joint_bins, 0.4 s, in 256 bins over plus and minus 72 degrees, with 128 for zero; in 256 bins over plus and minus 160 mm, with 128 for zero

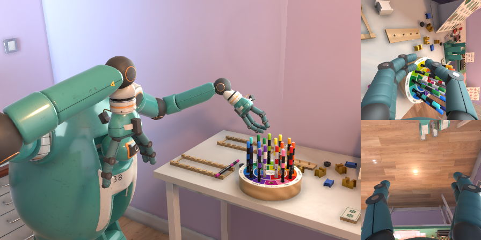R joints 107 78 -60 128 122 -99 0, 302 -189 334, 0 0 -100, 18 98 0, 126, tips 0 -75 146, 12 74 147, -12 74 147. L joints -11 59 41 102 75 -63 143, 406 615 171, 75 0 -66, 60 -41 69, 16, tips 0 17 145, 12 -16 146, -12 -16 146. Torso joints 477. Base. Camera 829 -924 764, -44 84 -33, 89 45 -5

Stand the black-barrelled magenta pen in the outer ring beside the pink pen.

128 128 128 128 128 128 128 255 128 128 128 128 128 128 128 128 128 119 131 123 122 142 104 139 31 128 128 128 128 128 128 128 128 128 128 128 128 128
